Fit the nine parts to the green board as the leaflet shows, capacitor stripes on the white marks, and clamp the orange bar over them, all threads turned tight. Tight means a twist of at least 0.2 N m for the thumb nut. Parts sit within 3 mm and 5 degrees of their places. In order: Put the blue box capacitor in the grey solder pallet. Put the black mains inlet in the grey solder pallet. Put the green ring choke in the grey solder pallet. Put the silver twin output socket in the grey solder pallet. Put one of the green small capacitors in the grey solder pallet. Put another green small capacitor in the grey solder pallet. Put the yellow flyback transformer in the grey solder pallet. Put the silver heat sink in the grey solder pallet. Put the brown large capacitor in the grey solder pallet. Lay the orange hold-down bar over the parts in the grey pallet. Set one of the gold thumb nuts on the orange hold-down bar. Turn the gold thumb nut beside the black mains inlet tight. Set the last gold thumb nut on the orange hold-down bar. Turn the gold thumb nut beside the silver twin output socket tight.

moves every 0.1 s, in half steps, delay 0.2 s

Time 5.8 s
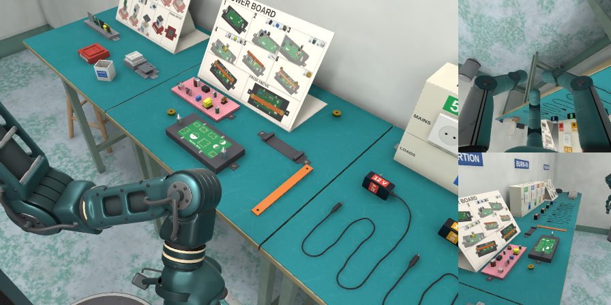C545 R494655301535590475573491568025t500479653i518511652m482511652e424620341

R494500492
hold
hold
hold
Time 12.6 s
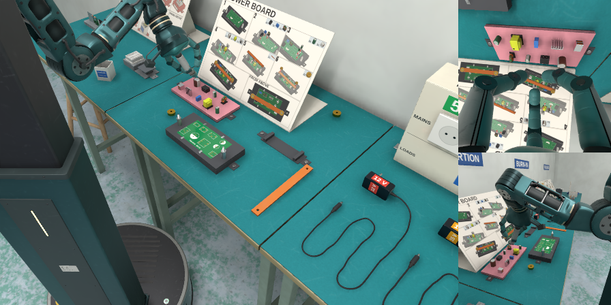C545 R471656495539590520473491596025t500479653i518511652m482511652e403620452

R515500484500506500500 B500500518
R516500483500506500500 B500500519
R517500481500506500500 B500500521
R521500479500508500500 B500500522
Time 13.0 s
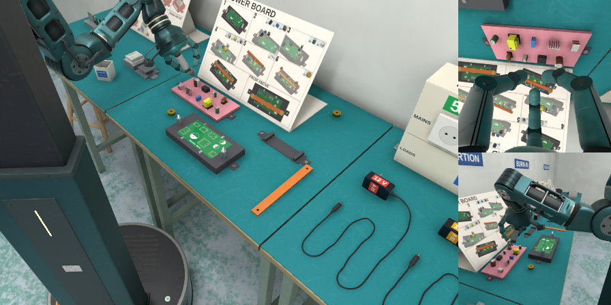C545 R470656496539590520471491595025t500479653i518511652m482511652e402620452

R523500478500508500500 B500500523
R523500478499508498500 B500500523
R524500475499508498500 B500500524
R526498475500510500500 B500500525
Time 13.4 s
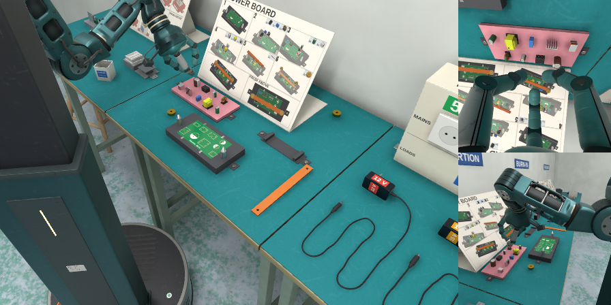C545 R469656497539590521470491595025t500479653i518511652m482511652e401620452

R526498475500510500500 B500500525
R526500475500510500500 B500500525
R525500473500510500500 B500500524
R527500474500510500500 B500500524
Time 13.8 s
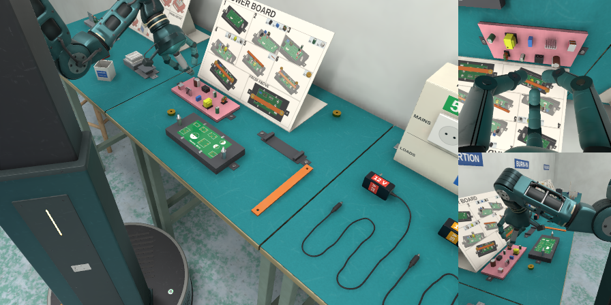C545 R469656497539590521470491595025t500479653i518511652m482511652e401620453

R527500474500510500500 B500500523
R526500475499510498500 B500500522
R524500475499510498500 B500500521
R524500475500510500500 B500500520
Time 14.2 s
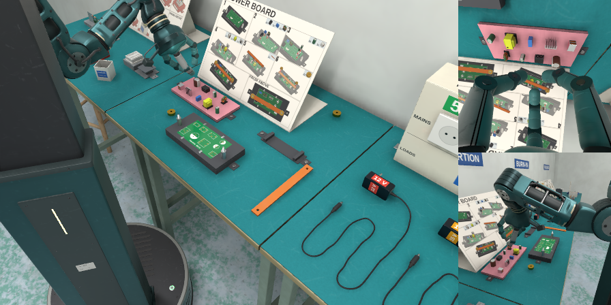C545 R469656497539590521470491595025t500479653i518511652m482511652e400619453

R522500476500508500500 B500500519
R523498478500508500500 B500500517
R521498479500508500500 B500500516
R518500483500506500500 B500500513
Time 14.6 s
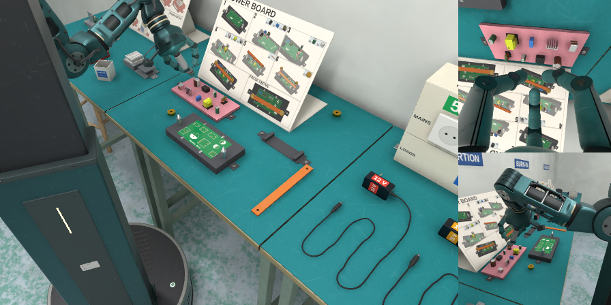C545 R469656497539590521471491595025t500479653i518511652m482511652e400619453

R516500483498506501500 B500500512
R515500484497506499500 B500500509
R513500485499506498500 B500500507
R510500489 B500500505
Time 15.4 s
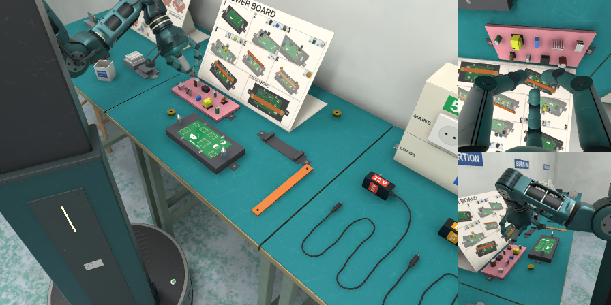C545 R471656494540590519473491596025t500479653i518511652m482511652e400619453

hold
hold
hold
R502520499488468494500t500501500i499500500m501500500
R504542500476436487500t500507497i492495496m508495496
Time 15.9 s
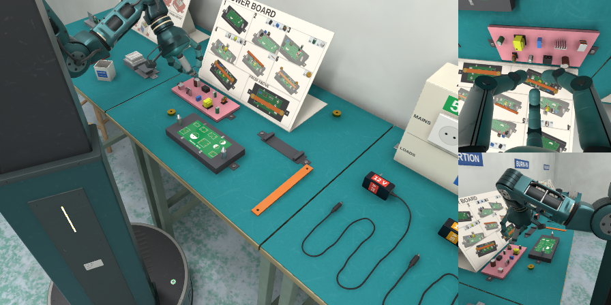C545 R472656494540590519474491596025t500479653i518511652m482511652e401619453

R504558498471420485500t500503500i498499500m502499500
R504564500470420488500t500505498i495497498m505497498
R504560500465424501500t500511495i487492493m513492493
R507552501460430519500t500501500i499500500m501500500
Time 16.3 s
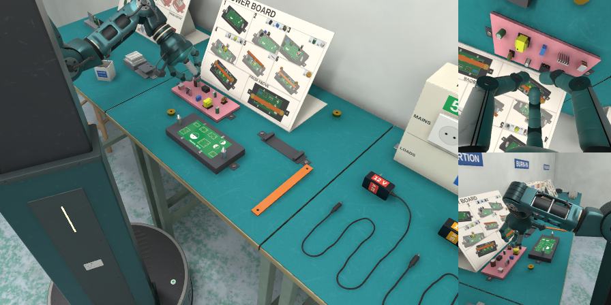C545 R473665494537590521436509576017t500483652i514508651m486508651e394621446

R511536504459442539500t500504498i494497497m506497497
R512522506460456552500t500493504i508505505m492505505
R506508504475476536500
R500502500491492513500
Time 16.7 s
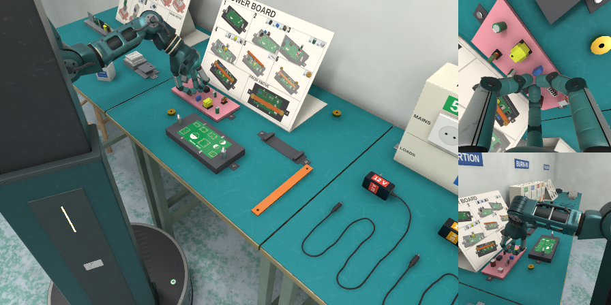C545 R474675494512599507407508535004t500488649i508505648m492505648e404618453

hold
R497496499500500500500t500499500
hold
hold
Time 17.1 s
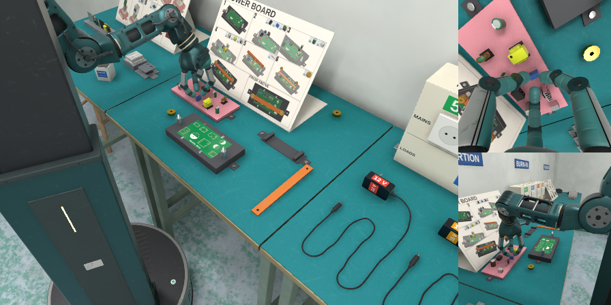C545 R474675494500600500404500528018t500483653i515509652m485509652e407617456

hold
hold
R499516498
R499530498
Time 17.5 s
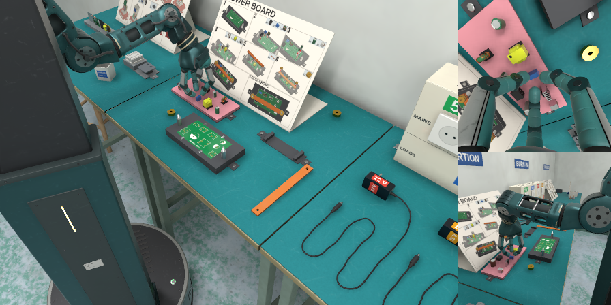C545 R474675494500600500404500528018t500482652i515509653m485509653e407617456

R499530498
R500522500
hold
R500504500
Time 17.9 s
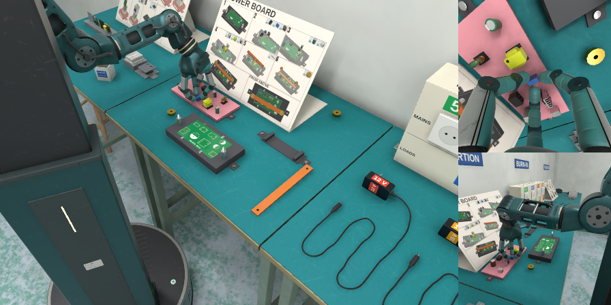C545 R474680494500600500404500528018t500482652i515509653m485509653e407616456

hold
hold
Rt500505500i496497500m504497500
hold
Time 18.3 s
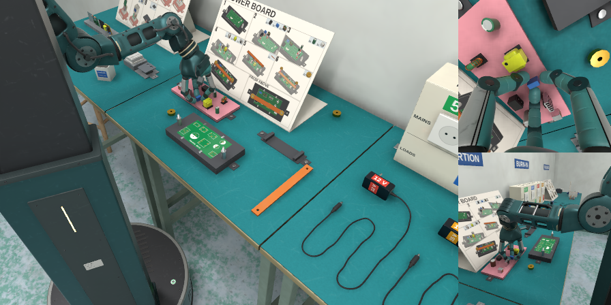C545 R474681494500600500404500529018t500482652i515509653m485509653e407616456

Rt500505500i495497500m505497500
Rt500505500i495497500m505497500
Rt500502499i497498499m503498499
Rt500505497i493496496m507496496
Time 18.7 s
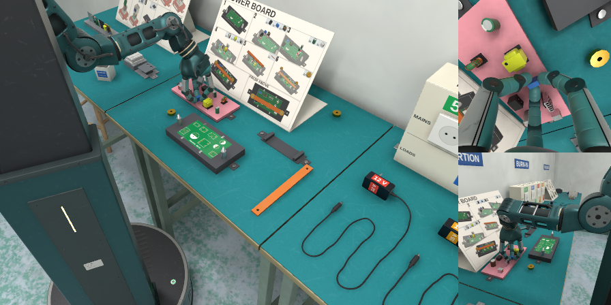C545 R474681494500600500404500528010t500487653i512507653m488507653e407616456

Rt500508495i490494493m511494493
Rt500509495i490494493m511494493
Rt500508496
Rt500506497i493496496m508495495
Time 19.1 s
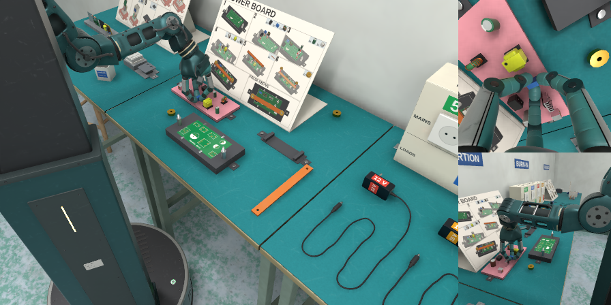C545 R474681494500600500404500529007t500488652i510506652m489506652e407616456

Rt500505498i495497497m507496496
hold
hold
R500486500
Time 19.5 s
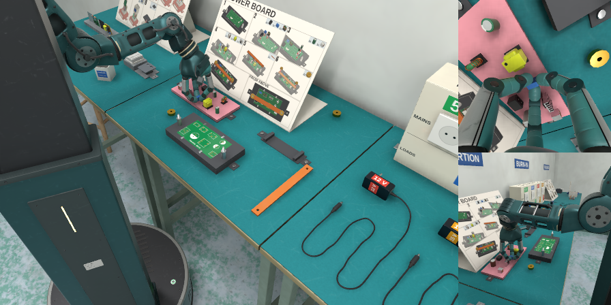C545 R474681494500600500404500529007t500488652i510506652m489506652e407616456

R500468500504506498500
R498442496512532488500
R498424490520560477500
R495432485526576476500
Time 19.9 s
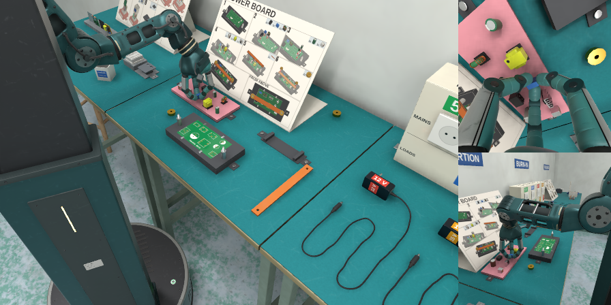C545 R474677494501600502405501532007t500488652i510506652m489506652e406617455

R496452482530582479500t500507496i493496496m508494495
R500474480533582485500t500508496i492495496m509493494
R501488479536580487500m510493494
R501496478538580491500i492495495m510493494
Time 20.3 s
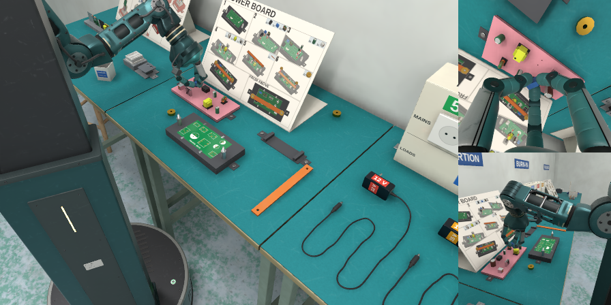C545 R474664491523596515437503578007t500488652i510506652m489506652e401619451

R500500476539580495500i492495495m510493494
R499502474543578497500m510493494
R499500474547576497500i492495496m510493494
R499500474548574499500m510493494
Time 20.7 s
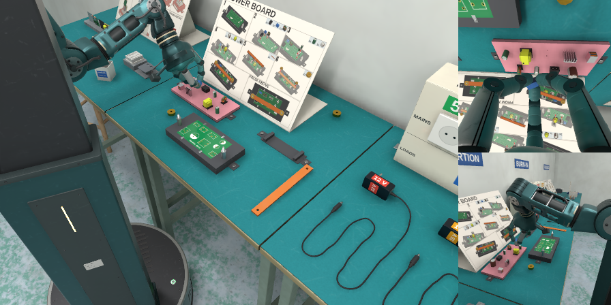C545 R474663487540589523489479597007t500488652i510506651m489506652e399620448

R499502474550574503500t500508496m510493494
R501502473552574507500m510493494
R501500473553572508500m510493494
R501500473552572515500m509493494
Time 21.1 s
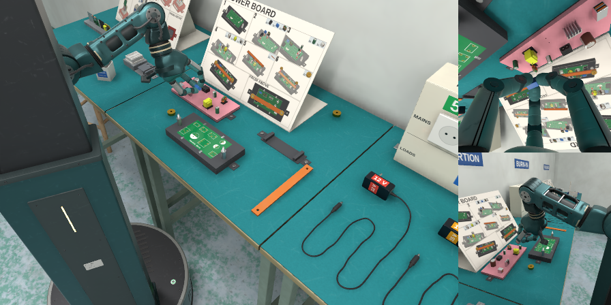C545 R474663481554579528539447576007t500488652i510506652m489506652e395621442

R502498472550570521500m509492494
R502500472549570523500m509492494
R501500473548570526500m509492494
R501500475543572531500m509492494
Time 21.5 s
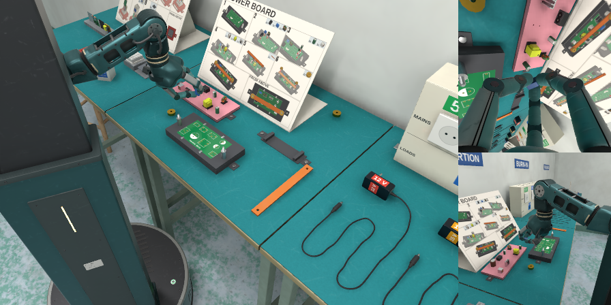C545 R475663475559576526573435523007t500488652i510506652m489506652e394622439

R503498474539572535500m509492494
R504498476535572537500m509492494
R502500477531572538500i492495496m509492494
R503500479530574539500m509492494
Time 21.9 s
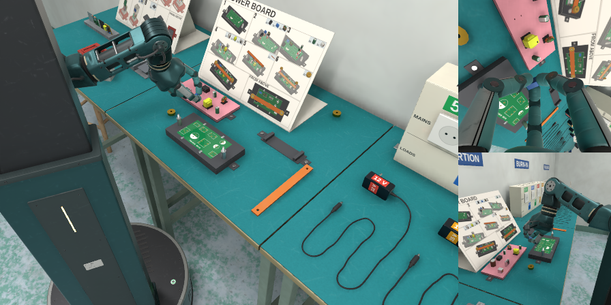C545 R475663470554582520582456463007t500488652i510506652m489506652e396621438

R505498478525576539500m509492494
R503500479520578537500i492495495m509492494
R503504479517580536500i492495495m509492494
R502512481513580536500i493495495m509492494
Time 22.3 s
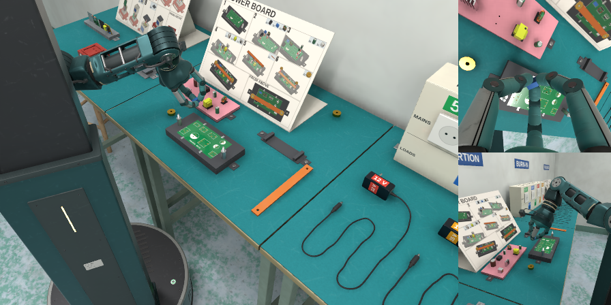C545 R475663465537592512556488418007t500488652i510506652m489506652e400621437

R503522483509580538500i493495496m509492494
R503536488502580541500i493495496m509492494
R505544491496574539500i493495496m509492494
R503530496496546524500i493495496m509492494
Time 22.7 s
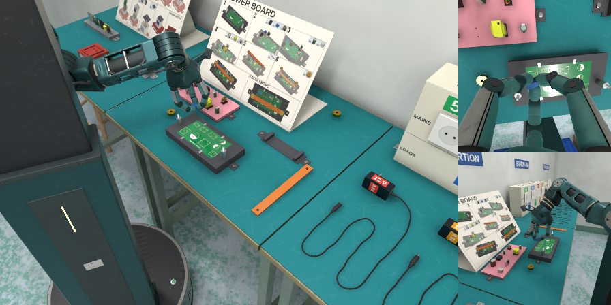C545 R475667461515599504502504400007t500488652i510506652m489506652e403620437

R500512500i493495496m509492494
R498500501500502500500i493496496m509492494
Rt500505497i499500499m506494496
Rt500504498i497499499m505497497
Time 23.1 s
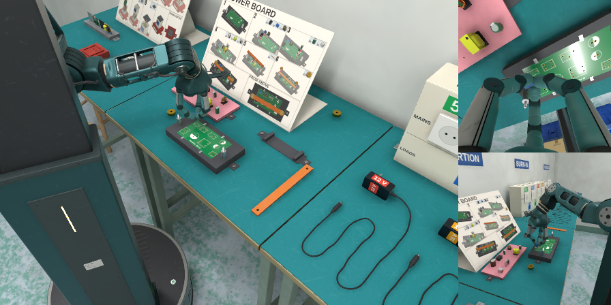C545 R476672460500600500474500403000t500490651i505503649m492505651e405620437

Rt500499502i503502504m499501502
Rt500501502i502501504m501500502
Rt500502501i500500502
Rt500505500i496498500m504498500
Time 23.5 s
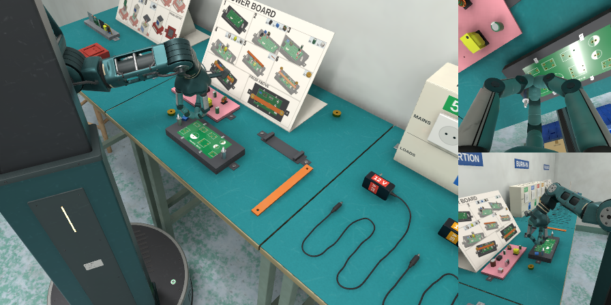C545 R475672460501600500474500403002t500490652i507504651m491505652e405620437

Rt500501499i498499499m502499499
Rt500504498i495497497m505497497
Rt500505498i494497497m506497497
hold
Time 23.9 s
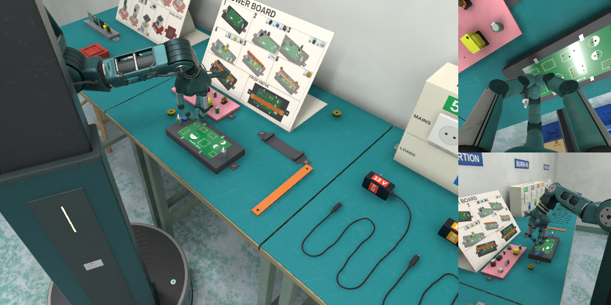C545 R475672460501600500474500403000t500492653i507504653m493504653e405620437

hold
Rt500500498i498499498m501499498
Rt500492499i507504499m494504499
Rt500486500i513507500m488507500
Rt500487501i513507501m488507501
hold
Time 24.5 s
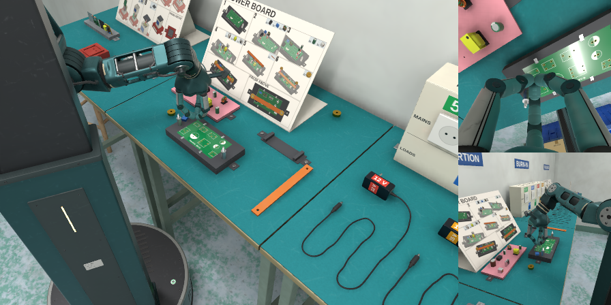C545 R475672460501600500474500403011t500485652i512507652m488507652e405620437

Rt500497500i504502500m496502500
R500498500i501500500
R500486500
R499472498501496497500
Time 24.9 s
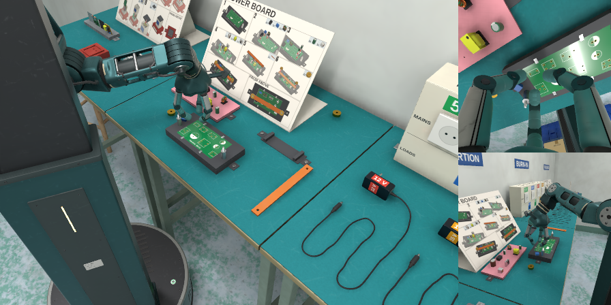C545 R475672460501600500474500403029t500477653i520511653m480511652e405620437

R496464500501474484500
R494466501503448470500
R492474502500430462500
R490484502495426462500
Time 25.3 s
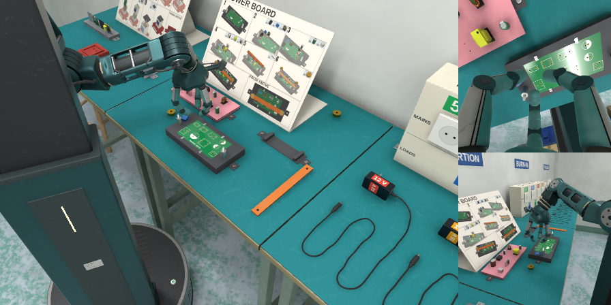C545 R475665460512599502493503400029t500477653i520511653m480512652e402620437

R489494505490426465500
R491500504486426467500
R491502504482426466500
R491500504478428466500
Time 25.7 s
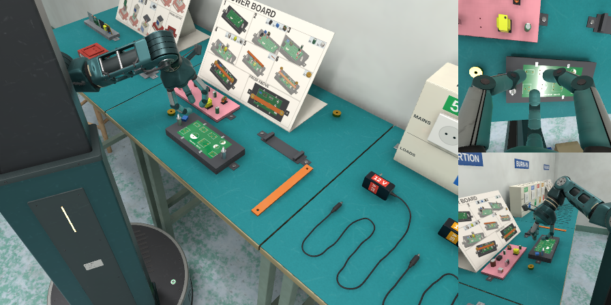C545 R474663461535593509545492411029t500477653i520511653m480512652e397621436

R489500505472430464500
R489502505470430464500
R489502505468432464500
R490500507464434466500
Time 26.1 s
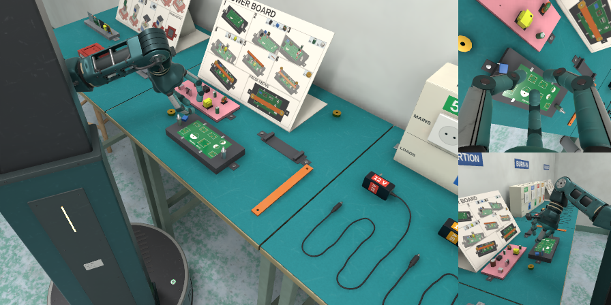C545 R472663462552584515577462448029t500477653i520511653m480512652e392622436

R490500507460436468500
R490502507457436469500
R489500505454436477500
R492498506450436484500
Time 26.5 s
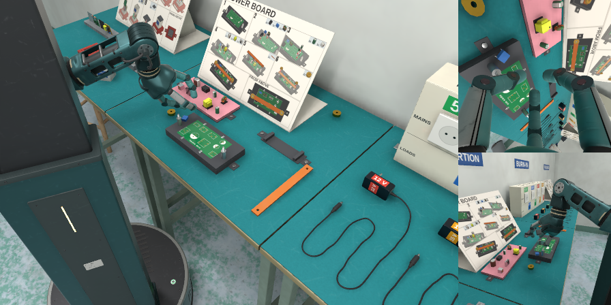C545 R470663463563575520577436501029t500477653i520511653m480512652e385622436

R492498506448436487500
R492500506447436490500
R492500506448436493500
R494500505450436497500
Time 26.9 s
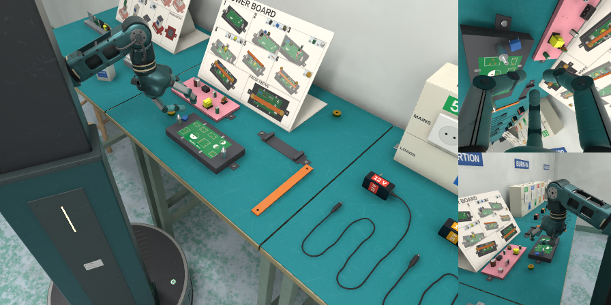C545 R468663465560577521556440558029t500477653i520511653m480512652e385622436

R495504504452436507500
R496510506451438519500
R499520507455440530500
R501530506457442540500
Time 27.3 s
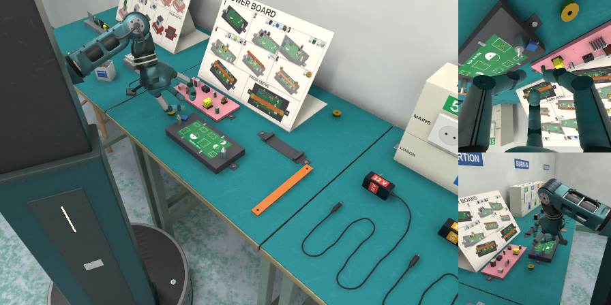C545 R467664466547587518521469593029t500477653i520511653m480512652e388622438

R504536505463452553500
R506536504469464561500m501500500
R505522502481480544500
hold
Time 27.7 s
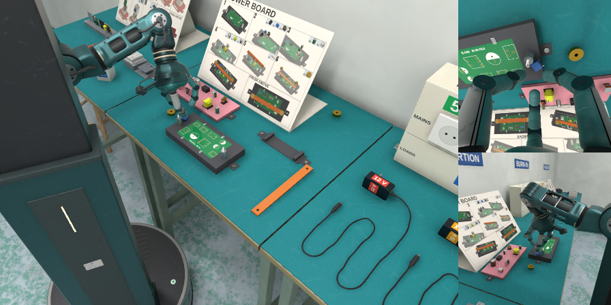C545 R466671466508600503492497600029t500477653i520511653m480512652e404619448

hold
R495498498
hold
R500502500
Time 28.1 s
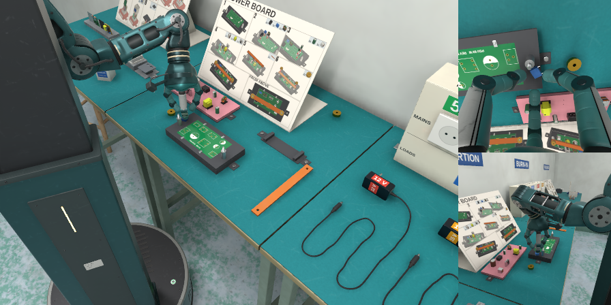C545 R466672466500600500489500599029t500477653i520511653m481511652e408618450

R501512502500502500500
R501522502
R498524501500502500500
R497522499
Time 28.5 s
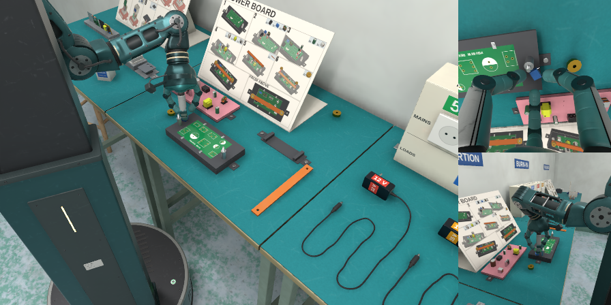C545 R466675466500600500490500599029t500477653i520511653m481511652e408618450

R500520500
R500516500
hold
R500506500
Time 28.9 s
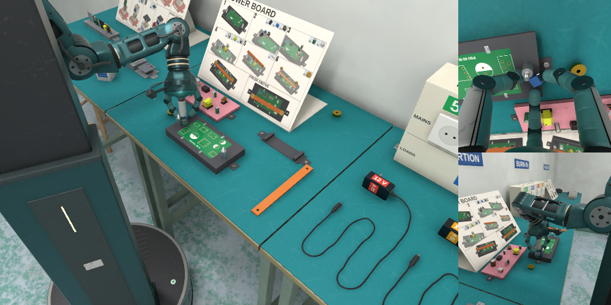C545 R466679466500600500490500600028t500477652i520511653m481511652e408618450

R500506500500500500500
hold
Rt500501501i497498500m501499501
Rt500504500i495497499m504498500
Rt500505500
Rt500505500i495497500m504498500
Rt500504500m503498500
